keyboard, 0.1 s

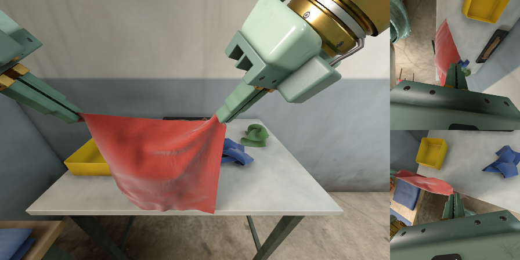R 50 85 187, -44 82 37, 83 22 51, 2. L -201 86 190, 34 86 38, 0 -40 92, 2. Base. Head 0 32. Camera 1242, 0 52 85, 100 0 0

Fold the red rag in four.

R> f1 s2 i2 q3 l2 x1 L> f1 s2 z3
